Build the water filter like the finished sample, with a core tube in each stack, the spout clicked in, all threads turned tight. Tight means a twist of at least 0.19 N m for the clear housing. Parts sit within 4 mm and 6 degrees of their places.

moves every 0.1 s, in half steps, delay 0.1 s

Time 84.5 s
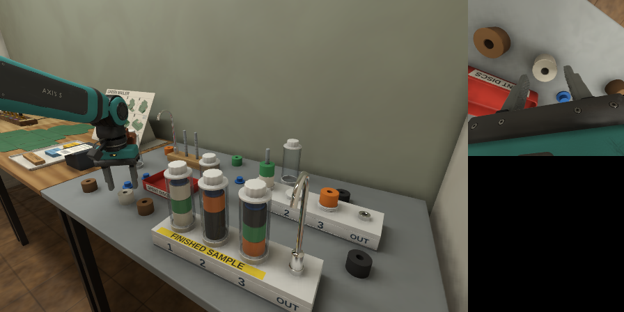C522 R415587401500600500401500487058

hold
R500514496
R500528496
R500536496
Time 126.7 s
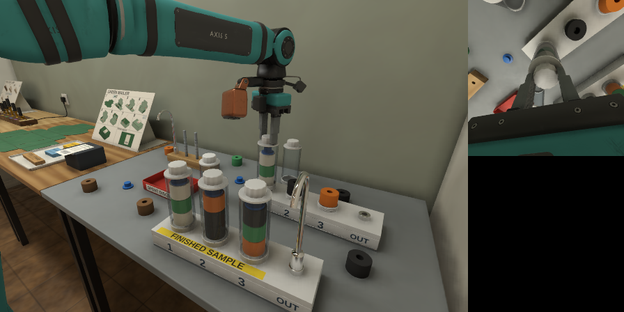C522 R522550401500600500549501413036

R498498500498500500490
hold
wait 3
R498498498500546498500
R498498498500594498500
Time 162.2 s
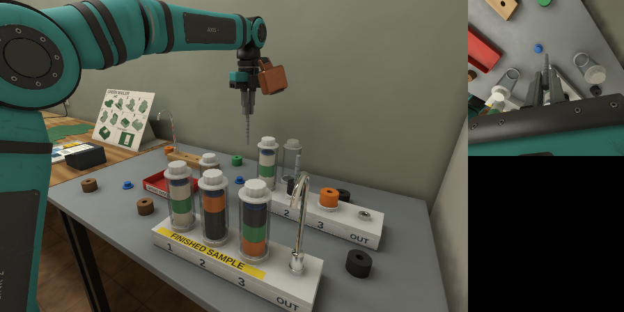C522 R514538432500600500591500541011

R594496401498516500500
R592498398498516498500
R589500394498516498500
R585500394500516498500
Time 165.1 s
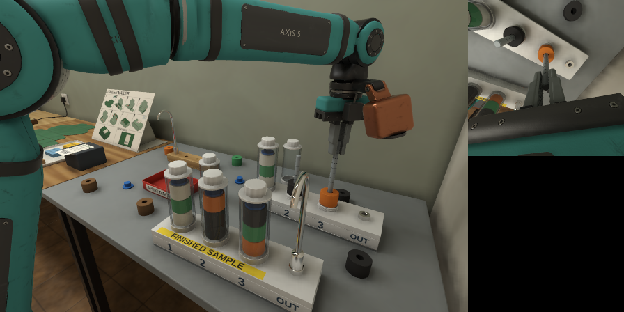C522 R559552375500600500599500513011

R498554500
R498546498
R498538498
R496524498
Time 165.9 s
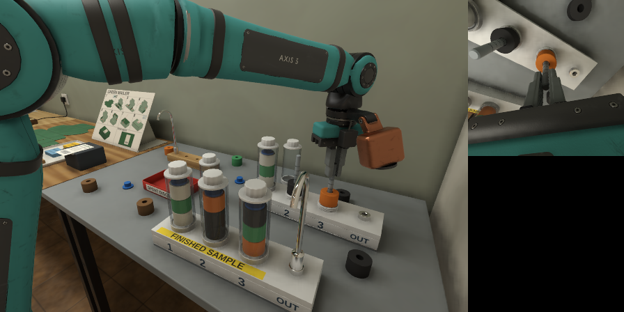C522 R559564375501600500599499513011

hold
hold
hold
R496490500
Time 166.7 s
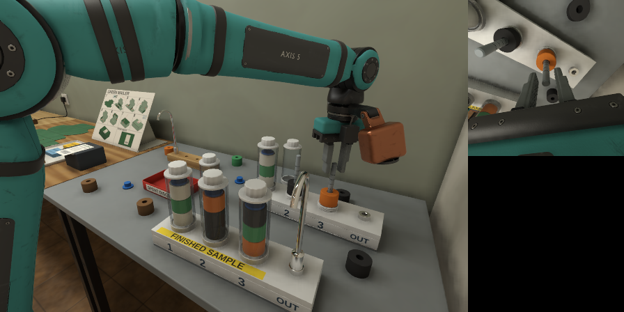C522 R559558375500600500599500513028

R532450539500486500500
R554490562500478500530
R569536579500474500500
R570568581500474500500
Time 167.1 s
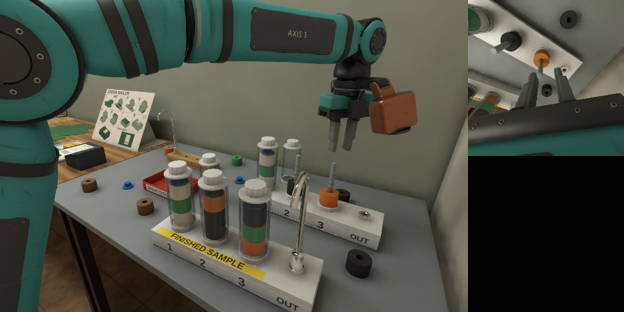C522 R566550382500600500598500521040

R559590572500476500500
R551604559500480500500
R536616544502484500500
R525622531502490500500
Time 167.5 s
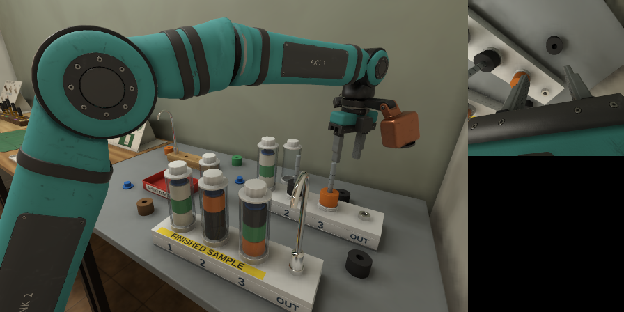C522 R577566394500600499594501535058

R512610517
R505588509500498498500
R500552502
hold
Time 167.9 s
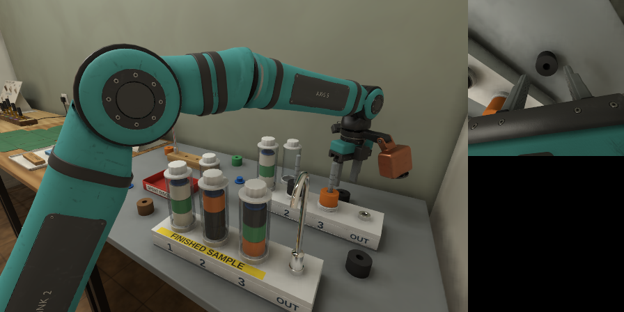C522 R579585398500600500592500538058

hold
hold
hold
R498514500
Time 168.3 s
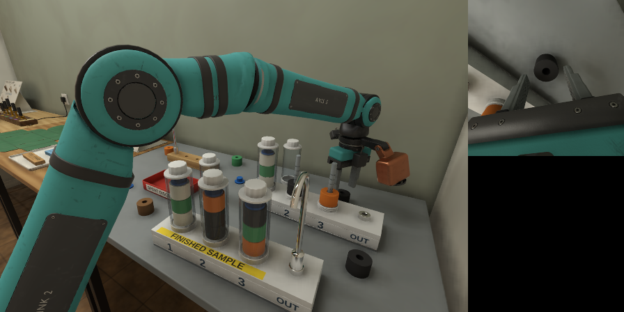C522 R579587398500600500592500538058

R498528500
R496536500
R496530500
R496518500
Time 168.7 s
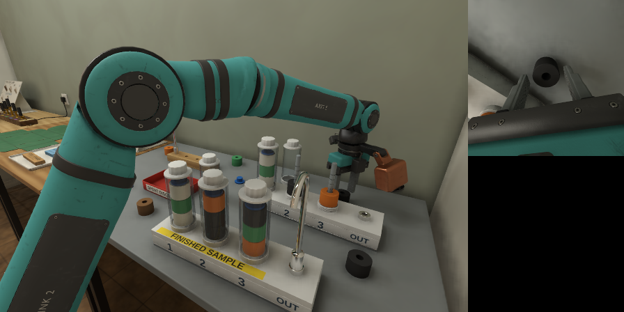C522 R579592398500600500592500538058

R498512500500500500460
R498506500500500500460
R498502500500500500460
R498500500500500500490
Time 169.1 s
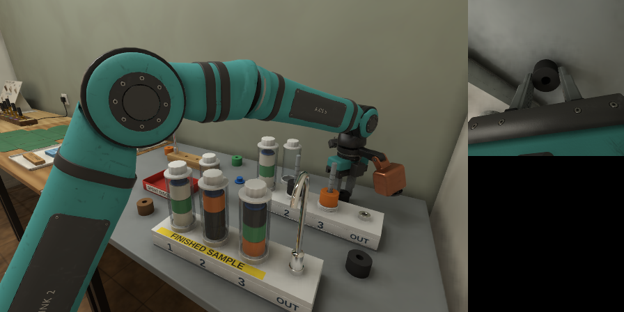C522 R579594398500600500592500538040

R498500500500500500490
R498500500500500500490
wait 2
R498496500
R498466500
R496430500
R486390497
R475372492500498498500
R459368488500496500500
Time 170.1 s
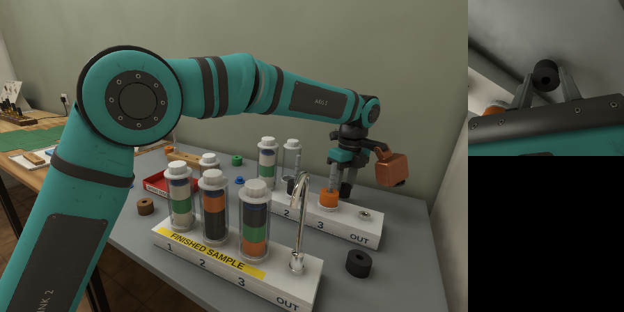C522 R578582398500600500592500538040

R443372484500496500500
R426382481500496500500
R412392477500494500500
R398404472500494500500
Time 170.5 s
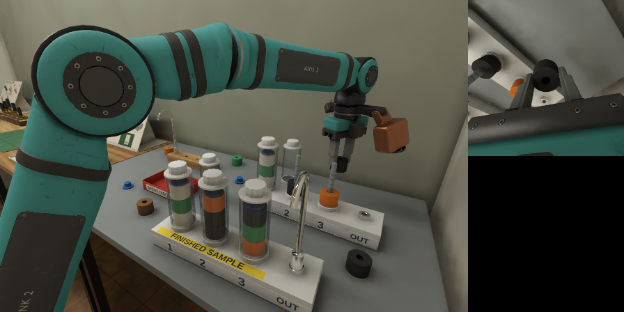C522 R569561395500600500592500540040

R392414471500492500500
R386432471500492500500
R388452471500492502500
R412488477
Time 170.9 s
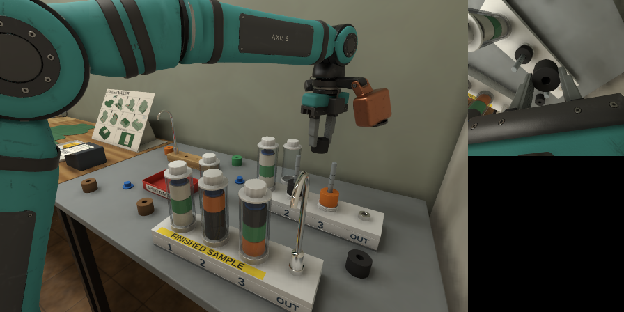C522 R550547390501600500590499545040

R443514484
R475522494500498500500
hold
hold
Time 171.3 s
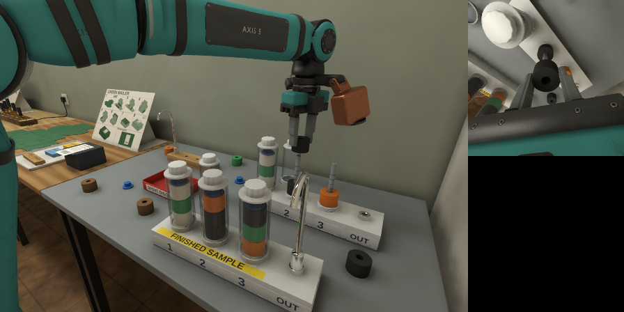C522 R541549388500600500589500546040

R496496500
hold
R498500500
R498510500
R498524500
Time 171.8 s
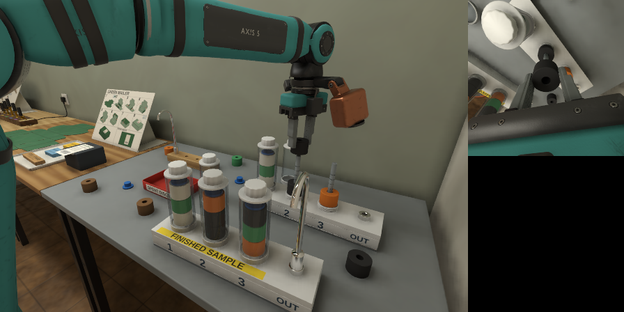C522 R541549388500600500589500546040

R498544500
R496562500
R498578500
R496586498
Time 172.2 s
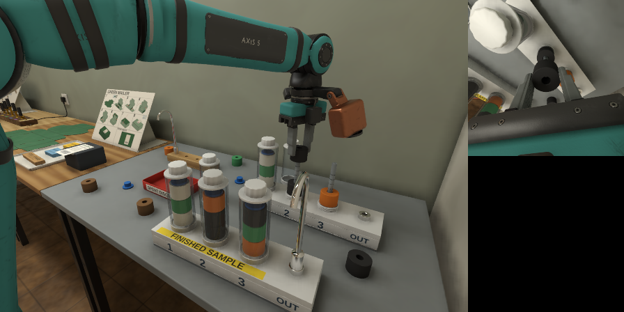C522 R541558388500600500589500546040

R498574498
R496554498
R498526500
hold
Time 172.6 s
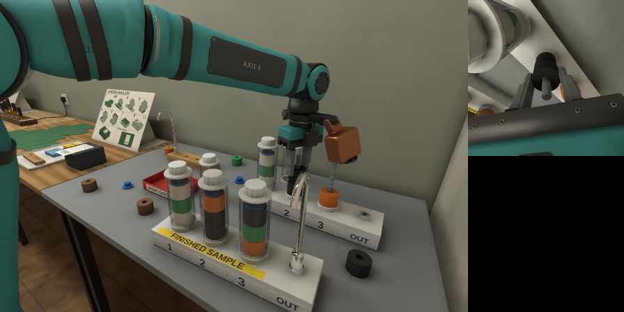C522 R541570388500600500589500546040

R498498500
hold
hold
hold
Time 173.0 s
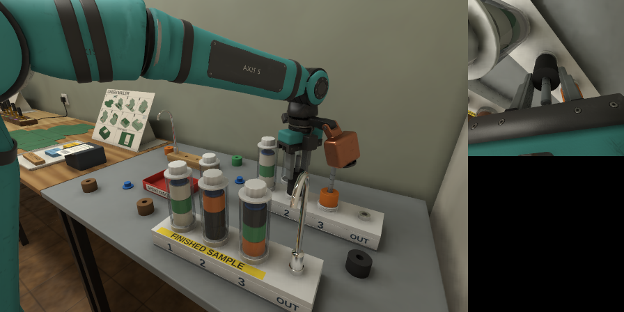C522 R541571388500600500589500546040

hold
hold
R498498500500500500518
hold
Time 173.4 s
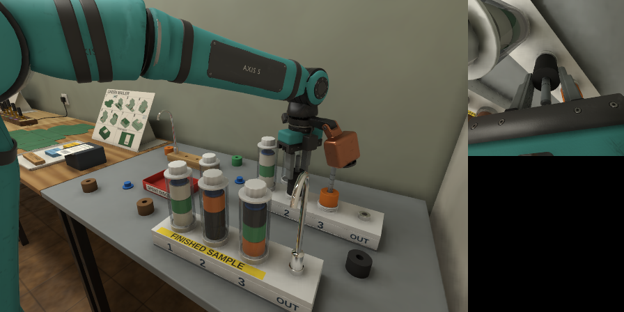C522 R541571388500600500589500546042

hold
hold
R496490498
R498464498
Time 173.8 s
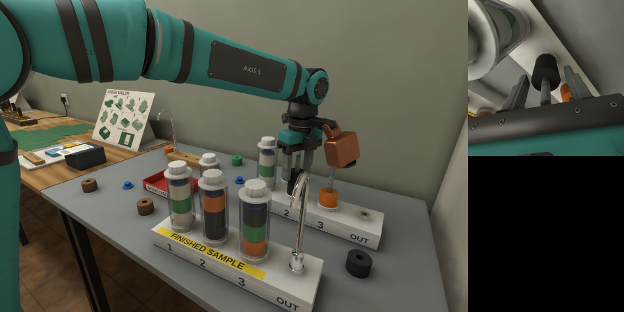C522 R541571388500600500589500546058

R496430500
R494398503500498500500
R483382510500494500500
R465384529498484498500
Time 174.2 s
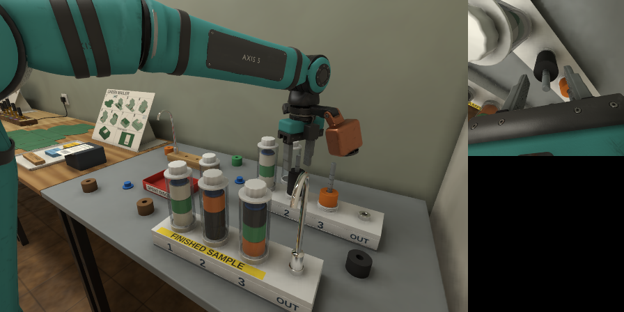C522 R540559388500600500588500547058

R443396549496476498500
R425414567494468495500
R416428574494462495500
R412440580494460495500
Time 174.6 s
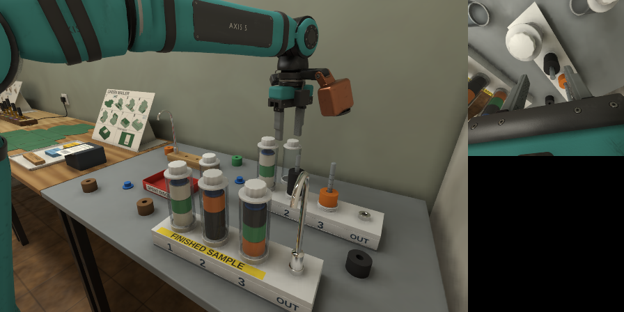C522 R531542397502600498581500559058

R408448581494458495500
R405456585496458496500
R403458585496458496500
R405462585496456496500
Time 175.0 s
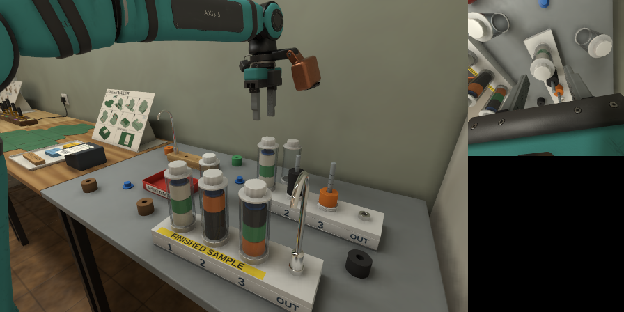C522 R516533412506600495563500578058

R405466587497456494500
R403472589497456494500
R403474589499456494500
R403478589499456494500
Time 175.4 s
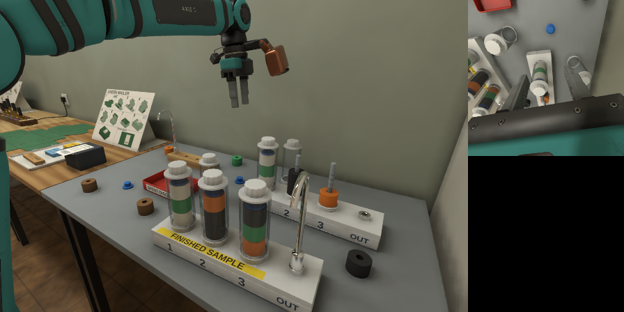C522 R499528427511599495540500591058

R403480589499456494500
R403482591499456492500
R403484591501456492500
R403488591501456494500
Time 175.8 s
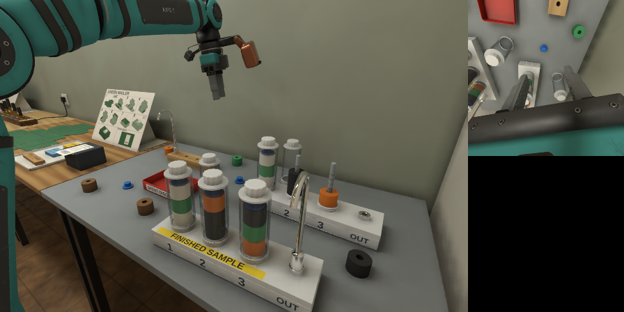C522 R483525443517598497515501599058

R403492591501456494500
R403496591501456494500
R403498591503454492500
R403502591503454492500
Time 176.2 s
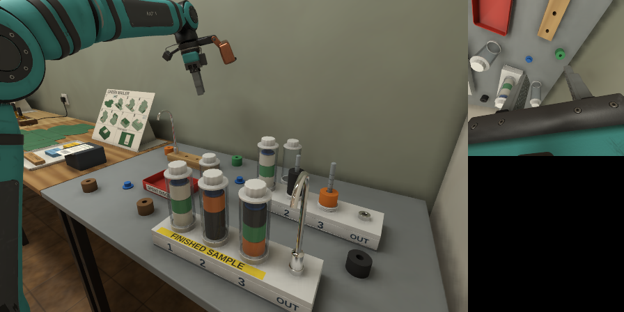C522 R466524459521598502488501599058

R403504593505454492500
R403510593505456494500
R403516593505456494500
R405522589505456494500
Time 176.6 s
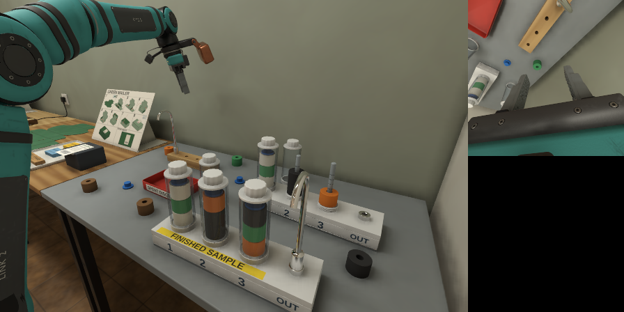C522 R449525476525596510461500592058

R405528589505456494500
R409540586505458494500
R414552582506460497500
R425574571506466497500
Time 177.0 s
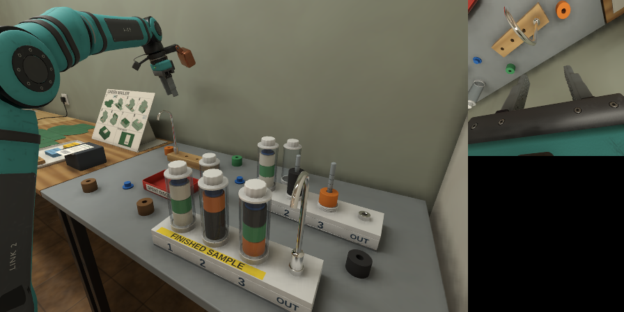C522 R432531492525595518438501579058

R438590558506472499500
R462610537504482498500
R482622516
R496628502
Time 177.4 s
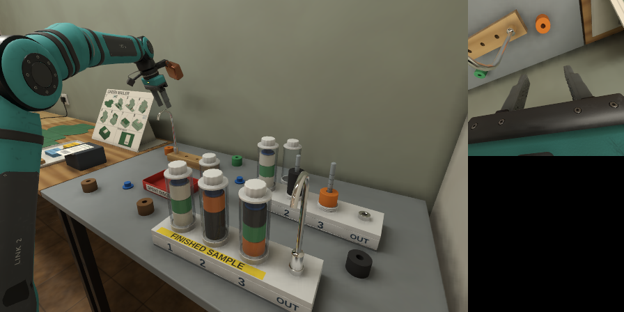C522 R422548502523594524427500568058

R500630496
R500632496
R500628496
R500610498
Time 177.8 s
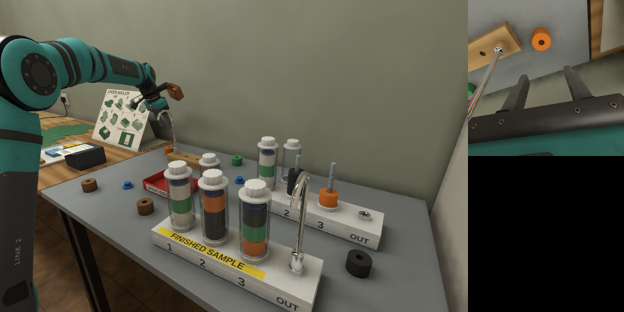C522 R422571502523594525426500568058

R500586498
R502550498
hold
hold
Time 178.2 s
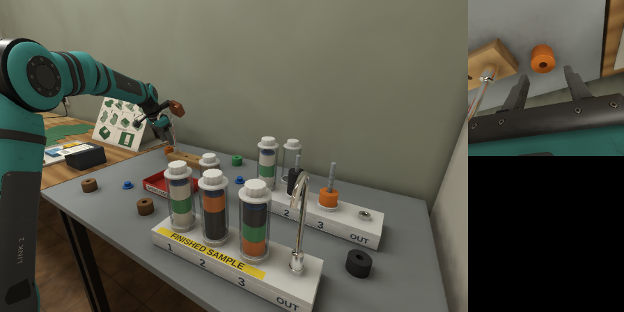C522 R422586502523594525426500568058

hold
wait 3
R502498496
hold
hold
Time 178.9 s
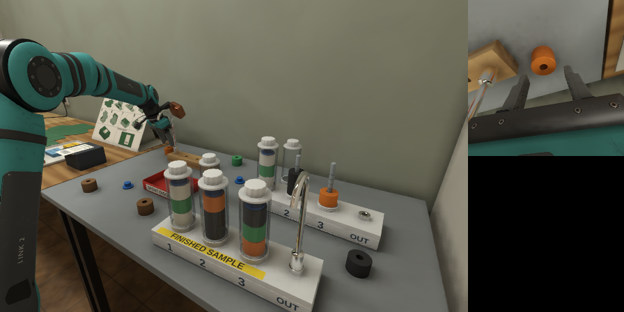C522 R422586502523594525426500568058

hold
R502514496
R502532496
R502542496
R500536498
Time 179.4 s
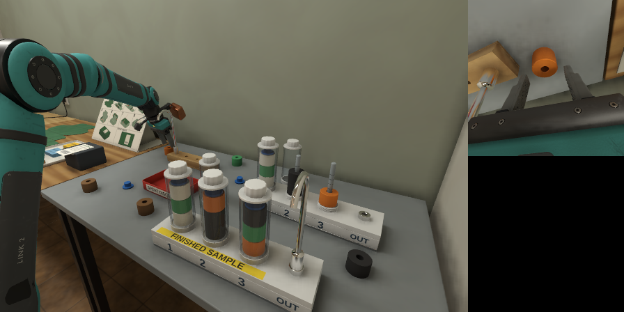C522 R422589502523594525426500568058

R500522496
R500512496500500500460
R500504498500500500460
R500502498500500500460
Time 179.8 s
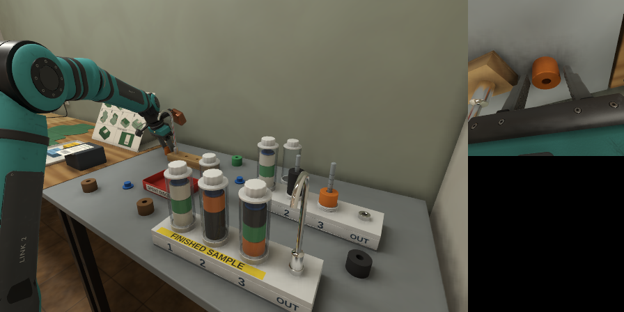C522 R422594502523594525426500568042

R500500498500500500490
R500500498500500500490
R500500498500500500490
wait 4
R500468498
R500434498
R500392498
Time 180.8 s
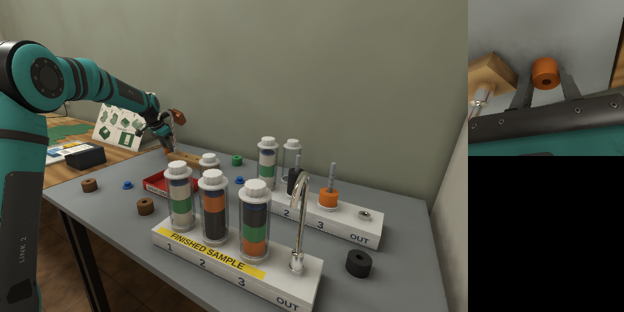C522 R422592502523594525427500568041

R500372496
R502362498
R502360498
R502360498
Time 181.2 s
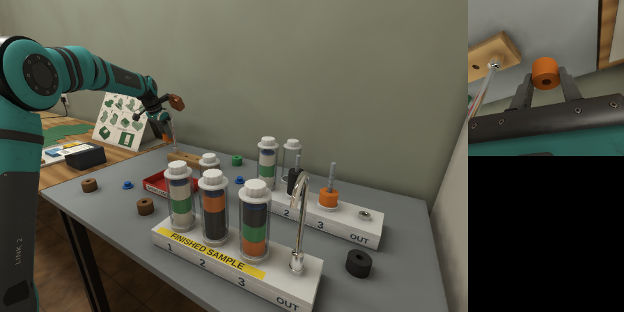C522 R422571502523594525426500568041

R502362496
R511366487500502500500
R524370476500508500500
R544382458500514500500
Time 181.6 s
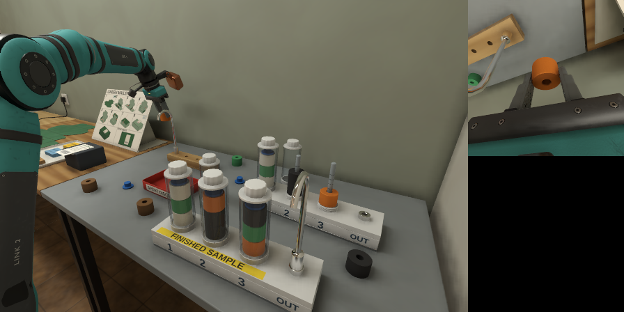C522 R423548501523594524427500568041

R560396442500520500500
R577416427500524500500
R589430416500528500500
R593446411500530500500
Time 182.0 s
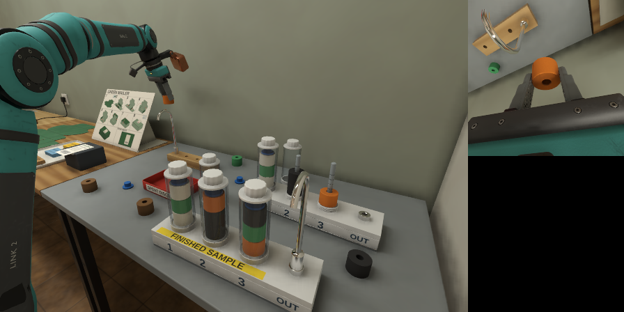C522 R434530491525594522436500576041

R597460407500532498500
R598470405500534498500
R600478403498534498500
R600484403498534500500
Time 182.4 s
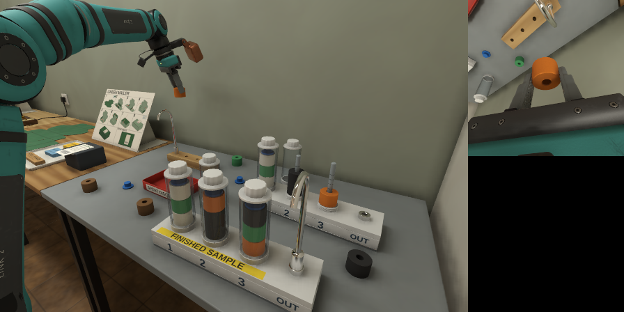C522 R450524475529594517452499587041

R602490403498532500500
R600496403500532500500
R600498401500534498500
R600502401500534498500
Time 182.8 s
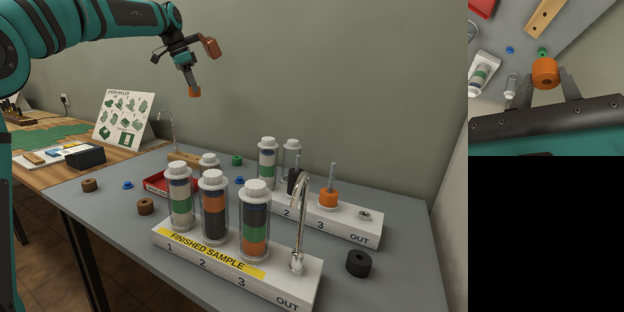C522 R468523459531594510470500595041

R600504403500534500500
R600508403500532500500
R600512405498534500500
R598514403498532498500
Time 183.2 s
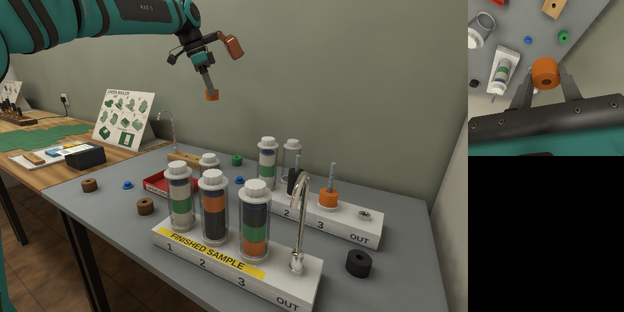C522 R485524442533594504490499599041

R598518405498534498500
R598520405500532498500
R598522405500534500500
R596522405500532500500
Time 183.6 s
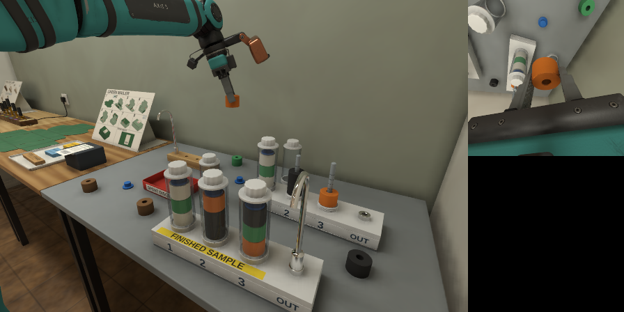C522 R502527426533594497510499600041

R596526405498532500500
R593528407498532498500
R593532407498532498500
R593536409498532498500
